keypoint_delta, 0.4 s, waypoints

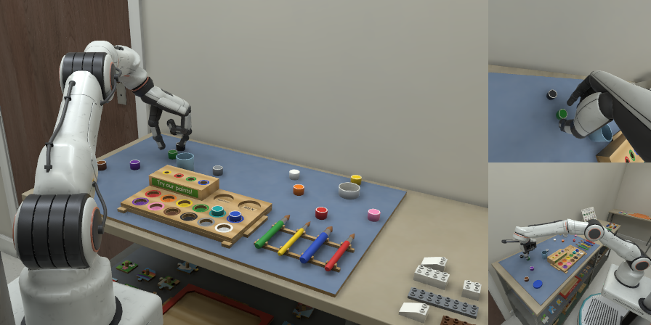R -216 617 1540, 0 100 -1, 94 1 34, 24, tips 21 35 177, 22 98 178, 9 62 106, -14 57 94, -31 56 84. Base. Camera 677, 0 41 91, 100 -1 0

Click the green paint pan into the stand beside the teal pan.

R502520500504500502495500499t500501499i500500500m500500500r500500500l500500500 B500500500
